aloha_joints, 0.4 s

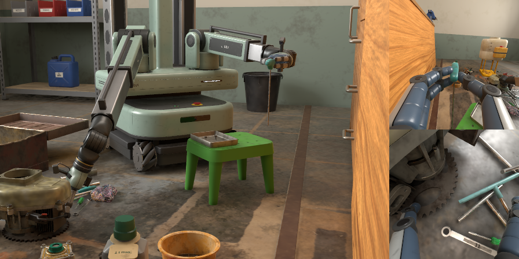R joints 33 64 260 -32 -60 169, 531 -616 21, -14 -46 -88, -99 13 9, 126, tips 0 -74 145, 12 102 130, -12 102 130. L joints 15 83 51 93 -65 -8, 658 103 469, 64 -77 0, -77 -64 0, 5, tips 0 13 145, 12 -10 145, -12 -8 146. Torso joints 18. Camera 1989 -899 585, -87 45 -21, 46 89 0
[0.259, 1.444, 0.051, 1.632, -1.135, -0.140, 0.04, 0.000, 0.013, 0.145, 0.012, -0.010, 0.145, -0.012, -0.008, 0.146, 0.573, 1.125, 0.260, -0.565, -1.049, 2.948, 1.00, 0.000, -0.074, 0.145, 0.012, 0.102, 0.130, -0.012, 0.102, 0.130, 0.018]

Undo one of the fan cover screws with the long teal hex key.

[0.258, 1.446, 0.051, 1.630, -1.134, -0.138, 0.00, 0.000, -0.004, 0.137, 0.012, 0.006, 0.137, -0.012, 0.007, 0.138, 0.515, 1.110, 0.267, -0.592, -1.015, 2.834, 1.00, 0.000, -0.085, 0.140, 0.012, 0.101, 0.130, -0.012, 0.102, 0.129, 0.017]
